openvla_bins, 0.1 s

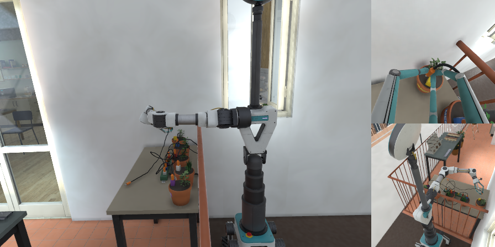R -124 49 1883, 65 31 70, 67 22 -71, 6, tips 0 -19 197, 3 3 200, -4 3 200. Base. Camera 746, -6 -96 -27

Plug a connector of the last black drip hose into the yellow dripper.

133 130 128 128 127 127 67 128 128 128 128 128 128 128 128 128 128 128 128
